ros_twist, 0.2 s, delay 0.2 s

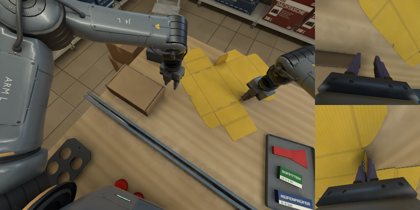R 627 -324 879, 0 0 -100, -73 -68 0, 6. L 530 62 943, -3 -10 -99, -24 -97 10, 40. Base. Camera 213 19 1466, 34 12 -93, 34 -94 0

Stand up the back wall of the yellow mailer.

right_twist: {linear: {x: 0.057, y: 0.010, z: 0.000}, angular: {x: 0.01, y: -0.02, z: 0.69}}
right_gripper: {position: 0.000}
left_twist: {linear: {x: 0.000, y: 0.000, z: 0.000}, angular: {x: 0.00, y: 0.00, z: 0.00}}
left_gripper: {position: 0.040}
cmd_vel: {linear: {x: 0.000, y: 0.000}, angular: {z: 0.00}}
